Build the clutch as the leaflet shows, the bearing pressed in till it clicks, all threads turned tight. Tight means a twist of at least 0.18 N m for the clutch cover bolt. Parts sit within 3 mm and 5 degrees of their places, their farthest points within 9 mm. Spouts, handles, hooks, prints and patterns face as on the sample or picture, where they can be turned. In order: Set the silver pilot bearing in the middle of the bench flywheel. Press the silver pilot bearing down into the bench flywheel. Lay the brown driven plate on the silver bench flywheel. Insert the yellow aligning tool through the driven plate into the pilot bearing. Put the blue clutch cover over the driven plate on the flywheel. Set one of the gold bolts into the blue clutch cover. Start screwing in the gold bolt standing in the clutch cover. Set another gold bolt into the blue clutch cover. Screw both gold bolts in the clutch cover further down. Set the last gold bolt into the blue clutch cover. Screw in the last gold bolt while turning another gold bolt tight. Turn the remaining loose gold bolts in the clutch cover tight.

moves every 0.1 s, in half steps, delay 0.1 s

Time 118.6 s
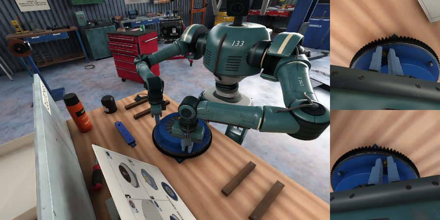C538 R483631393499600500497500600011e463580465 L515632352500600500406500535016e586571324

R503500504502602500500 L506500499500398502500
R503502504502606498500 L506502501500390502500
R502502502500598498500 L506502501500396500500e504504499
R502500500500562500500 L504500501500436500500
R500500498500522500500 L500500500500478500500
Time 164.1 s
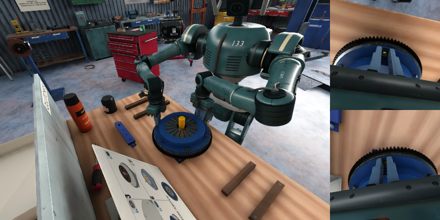C538 R484632393500600501546500589010e464582465 L539631401500600499562499422016e569566332

R502502502500562498500 L496502501500436502500
L498500500500478500500
R500502500500504500500 L500500500500496500500
hold
hold
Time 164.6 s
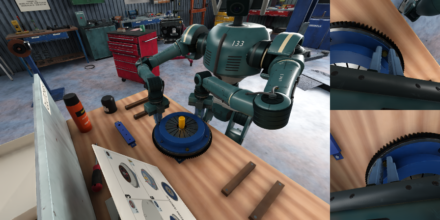C538 R484632394500600500582500557010e464584466 L538631402500600500592499462016e569569333

R500500498500472500510 L502500498500530500484
R498500498500442500506 L504500497500564498500
R497500496500418500500 L504500497500586498500
R497500494500400500500 L504500497500600500500
R499500494498390500500 L503500495500606500500
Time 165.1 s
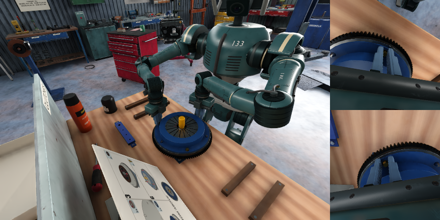C538 R484632394500600501555499584016e464582466 L539632401500600500570499428010e569567332

R499500494498396500500 L501500496500598498500
R497500496500436500500 L502500498498562498500
R500500498500478500500
L500500500500504500500
hold
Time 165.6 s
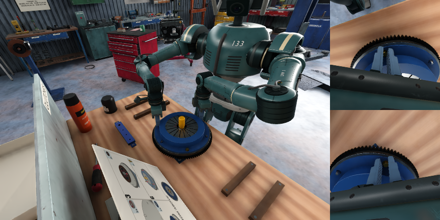C538 R484632392500600501488499599016e463580464 L539632400500600499509499400010e569563332

hold
R498500502500530500484 L500500502500474500510
R501500504500562500500 L501500504500444500506
R501500506500586500500 L499500504500416500500
R503500506502600500500e503508504 L496500503500398502500
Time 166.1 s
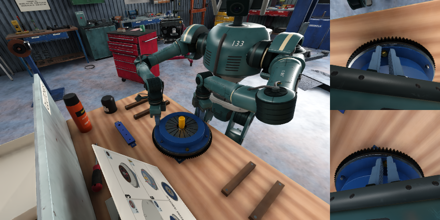C538 R484632393500600500511500599010e463581465 L539632401500600499529499404015e569564332

R505500505502606500500 L496500503500390502500
R505500503500598500500 L496500503500398502500
R504500501500562500500 L498502502500436500500
L500500502500476500500
L500500500
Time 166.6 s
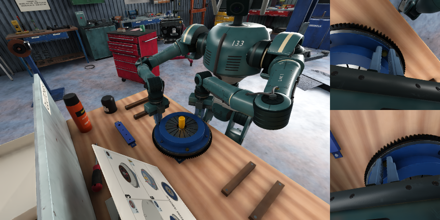C538 R484632394500600501581500559010e464584466 L538632402501600499592499460016e569569333

R500500500500500498500
hold
hold
R500500498500474500510 L502500500500532500484
R498500498500444500506 L504500497500564500500
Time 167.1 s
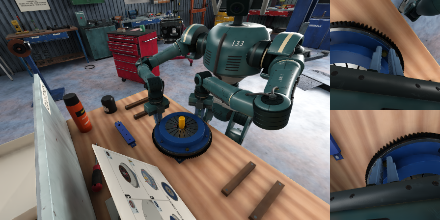C538 R484632394500600500582500557010e464584466 L538632402500600499592499462016e569570333

R497500496500416500500 L504500497500586500500
R497500494500398500500 L503500495500600498500
R499500494498392500500 L503500495500606498500
R497500494498396500500 L501500496500600498500
R497500496500434500500 L502500498500562500500
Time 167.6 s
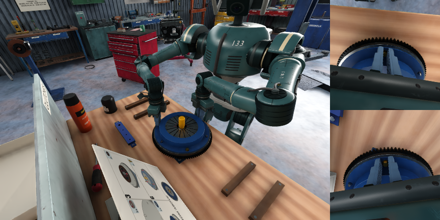C538 R484632393500600501517500599016e464581465 L539632401500600500536500407010e569565332

hold
hold
hold
R500498502500530500484 L500500502500474500510
R501498504500562500500 L498500502500444500506
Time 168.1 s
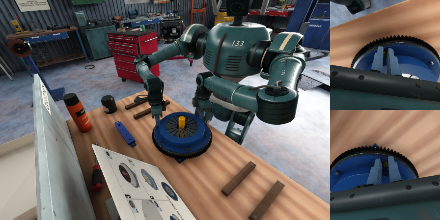C538 R484632392500600501488499599016e463580465 L540632400500600500509500400010e569563332

R503500506500586500500 L499500504500418500500
R503500506500600500500 L499500504500400500500e498514502
R505502505500606500500 L496500503500390502500
R505502503502600500500e503510504 L496500503500396502500
R504500501502562500500 L498500502500436500500
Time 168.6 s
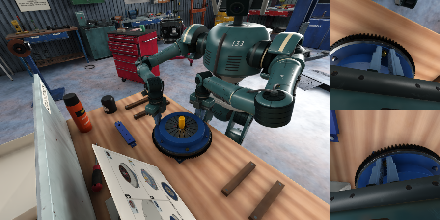C538 R484632394500600500563500577010e464583466 L539632401500600500577500436016e569567332

L498500500500478500500
hold
hold
R500500498500474498510 L502500500500530500484
R497500496498444498506 L504500497500562500500
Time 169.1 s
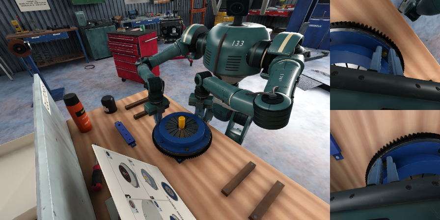C538 R484632394500600501582500557010e464583466 L539632402500600499592499461016e569569333

R497500496498416500500 L504500497500586500500
R497500496500398500500 L503500495500600498500
R499500494500390500500 L503500495500606498500
R499500494498396500500 L501500496498600498500
R499500496498436500500 L502500498498562500500
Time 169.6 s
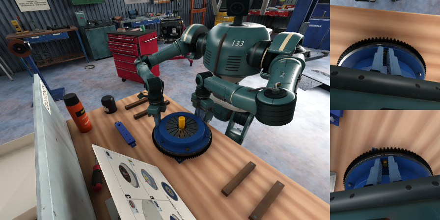C538 R484632393500600501516499599016e463580465 L539632401500600500536500407010e569565332

R500500498500478500500 L500500500500522500500
R500498500
hold
hold
hold
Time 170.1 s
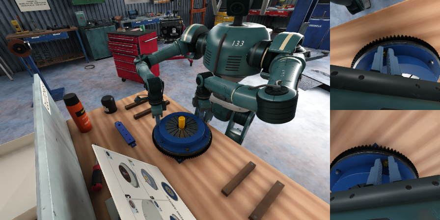C538 R484632392500600500488499599016e463579465 L540632400500600500508500400010e569563332

R500500502500530500484 L500500502500472500510
R501500504500562500500 L500500502500444500506
R501500504500586500500 L499500504500418500500
R501502506500600500500 L497500505502398502500
R503502506500606500500 L496500503500390502500
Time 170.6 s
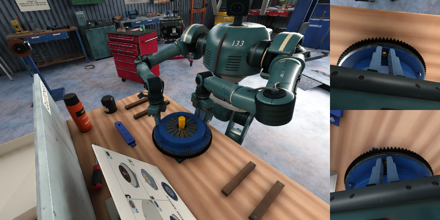C538 R484631393500600500537500593010e464581465 L539632401500600500554499416016e569565332

R503502506502600500500 L496500503500396500500
R503502504502562500500 L498500502500436500500
L498500500500478500500
hold
hold
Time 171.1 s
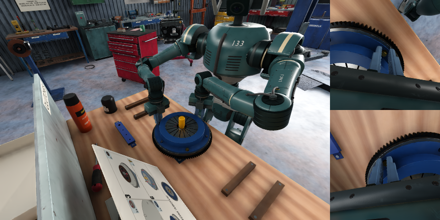C538 R484632394500600500582500558010e465584466 L539632402501600500592499461016e569570333

R500502500500474500510e496488499 L502500500500530500484
R498502498500444500506 L504500499500562500500
R498502498500418500500 L504500497500586500500
R497498494500400500500 L503500495500602500500
R497498494500390500500 L503500495500606498500
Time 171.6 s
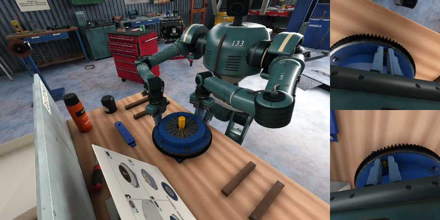C538 R484632394500600500546500589016e464582466 L539632401500600500562500421010e569567332

R497500494498396500500 L501500496500598498500
R499502496498436500500 L502500498498562500500
R500500498500478500500
L500500500500504500500
hold
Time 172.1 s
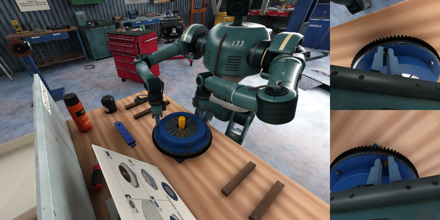C538 R484632392500600500488500599016e463579465 L540632400499600500509500400010e569563332

hold
R500500502500530500484 L500500502500472500510e496496503
R501500504500562500500 L499500504500442500506
R501500506500586500500 L499500504500418500500
R501500506502600500500 L497500505502400500500
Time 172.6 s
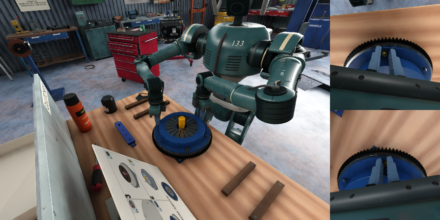C538 R484632393500600500519500598010e463580465 L539632401500600499537499407015e569563332

R503500506502606500500 L497500505502390502500
R503500506500598500500 L496500503500396502500
R503500504500560500500 L498500502500436500500
R500500502502522500500 L498500500500478500500
L500500500
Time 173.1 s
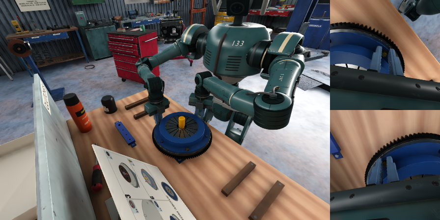C538 R484632394500600500581500558010e465584466 L539632402500600500592500461016e569569333

L500500500500500500500
R500500502500496500510 L500500500500506500484
R498500500500474500506 L502500500500530500500
R498498498500446500500 L504500499500558500500
R497498496500418500500 L504500497500584498500
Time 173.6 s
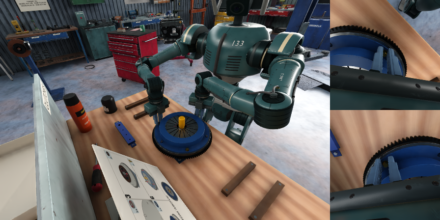C538 R484632394500600500573500568016e464584466 L539632402500600500585500447010e569568333

R497500494500398500500 L504500497500602498500
R497500494498390500500e493478495 L504500497498606498500
R499500494498396500500 L501500496498598500500
R499498496500436500500 L502500498500562500500
R502498500500478500500 L500500500500522500500
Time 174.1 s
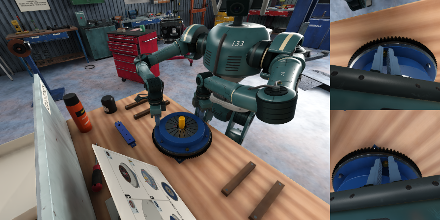C538 R483632393500600500497500600016e463579465 L540632401500600500518500402010e569563332

hold
hold
R500502502500530500484 L500500502500474500510
R501502504500562500500 L499500504500444500506
R501500504502586500500 L499500504500416500500
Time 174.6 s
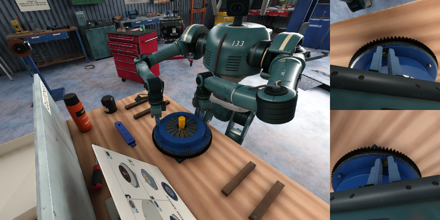C538 R484632393500600500503500600011e463579465 L540632401500600500522500402017e569563332

R501500506502602500500 L497500505500398500500
R503500506500606500500 L497500505500390502500
R503500506500598500500 L496500503500398502500
R503500504502562500500 L498500500502436500500
R500500502502522500500 L498500500500476500500
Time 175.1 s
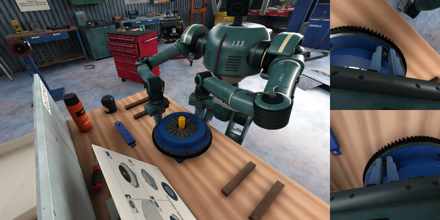C538 R484632394500600500576500565010e464584466 L539632402500600500588499452016e569569333

hold
hold
R498500500500474500510 L502500500500532500484
R498500498500444500506 L504500499500564500500
R497500496500416500500 L504500497500586500500
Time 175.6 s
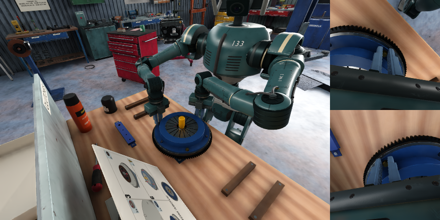C538 R484632394500600500577500563014e464584466 L539632402500600500588499453012e569569333

R497500494500398500500 L503500495500602500500
R497500494500390500500 L501500496500606500500
R499500496500396500500 L501500496500598498500
R499500496498436500500 L500500498500562498500
R500500498498478500500 L500500500500522500500
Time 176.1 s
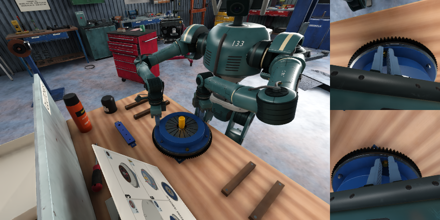C538 R484632393499600501492499600016e463580465 L540632401500600500513500401010e569564332

R500498500500496500500
hold
R500500500500506500484 L498500502500496500510
R500500502500532500500e500498500 L498500502500474500506
R501500504500560500500 L499500504500446500500
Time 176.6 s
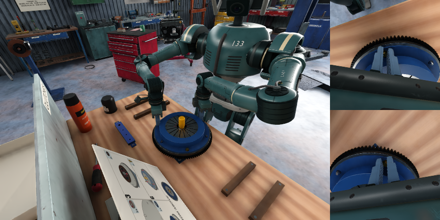C538 R484632393499600500492500600010e463580465 L540632401500600500512500401014e569563332

R501500506500584500500 L499500504500418500500
R503500506502600498500 L499500504500400502500
R503502506502606498500 L496500503500392502500
R505500505502598500500 L496500503500396502500e500514502
R503500504502562500500 L498500502500434500500
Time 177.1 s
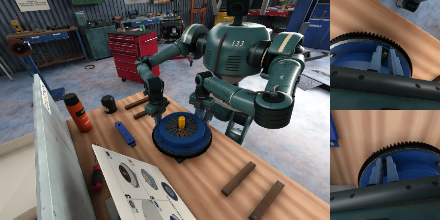C538 R484632394500600500570500571010e464583466 L539632402500600500583500444016e569568332

R502500502500522500500
L500500500
R500500500 L500500500500500500500
hold
hold
R500500500500474500510 L502500498500530500484
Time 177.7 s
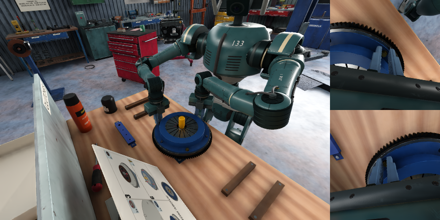C538 R484632394500600500582500557010e464584466 L539632402500600500592500461016e569569333

R498500498500444500506 L502500498500564500500
R497500496500416500500 L504500497500586500500
R497500494500398500500 L503500495500600500500
R497500494500390500500 L501500496500606498500
R497500496500396500500 L501500496498600498500
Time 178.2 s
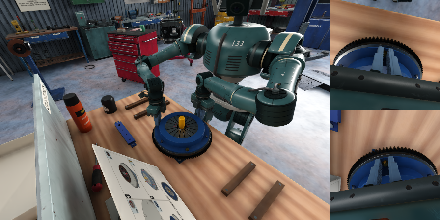C538 R484632393500600501527499596016e464581465 L539632401500600500544500410010e569565332

R500500498500436500500 L500500498498562500500
R500500498500478500500
hold
L498500502500500500500
hold
hold
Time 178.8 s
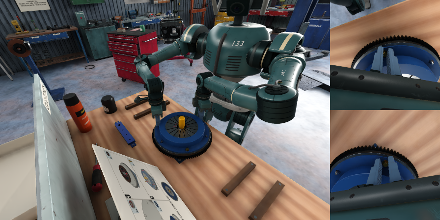C538 R484632393499600501487499599016e463580464 L540632400500600500508500400010e569563332

R500500502498530498484 L498500502500472500510
R501500504498564498500 L499500504500442500506
R501500506500586500500e501506506 L499500504500418502500
R503500506502600500500 L499500504500400502500
R503500506502606500500 L499502504502390500500
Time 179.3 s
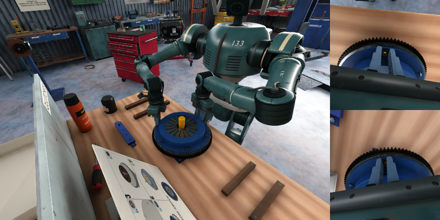C538 R484632393500600500537500593010e463581466 L539632401500600500553500415016e569565332

R505500505502598500500 L495500505502396502500
R503500504502562500500 L496500501500436500500
L500500500500478500500
L500500500500496500500
R500500500 L500500500
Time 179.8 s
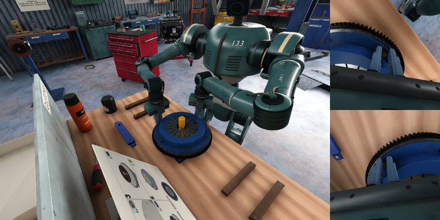C538 R484632394500600500582500557010e464584466 L539632402500600500592500461016e569569333

R500500500500496500510 L500500500500506500484
R500500500500474500506 L502500500500530500500
R498500498500446500500 L504500499500560500500
R495500497500418500500 L504500497500584500500
R497500494500398500500 L504500497498600500500
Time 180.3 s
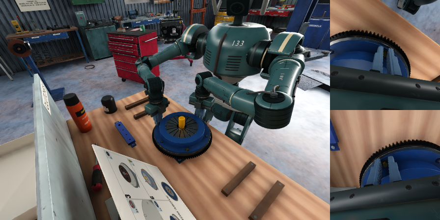C538 R484632394500600501562500578016e464583466 L539632402500600500575500434010e569568332

R499500494500390500500 L501500496498606500500
R499500494498398498500 L501500496500600498500
R498500498498436498500 L500500498500562498500
R498500500500478500500
L498500502500504500500
